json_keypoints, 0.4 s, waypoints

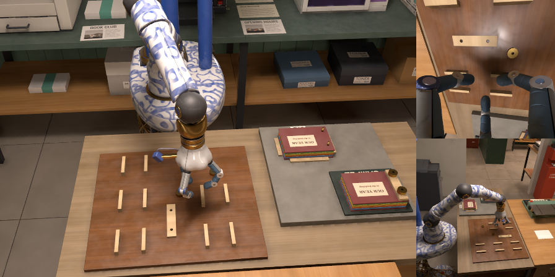R 585 25 97, 12 1 -99, -82 56 -9, 43, tips 0 -30 135, 25 15 133, -25 14 132. Base. Camera 1400 -70 995, -74 12 -66, 16 99 0
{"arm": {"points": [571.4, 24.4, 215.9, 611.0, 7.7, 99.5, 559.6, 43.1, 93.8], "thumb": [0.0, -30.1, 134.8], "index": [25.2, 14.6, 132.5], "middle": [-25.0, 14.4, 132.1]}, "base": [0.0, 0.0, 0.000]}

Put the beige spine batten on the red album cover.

{"arm": {"points": [616.7, -37.5, 207.5, 639.6, -53.7, 87.6, 594.2, -22.3, 87.4], "thumb": [0.0, -28.1, 133.5], "index": [19.2, 10.6, 128.9], "middle": [-18.5, 10.3, 129.2]}, "base": [0.4, 0.3, -0.001]}
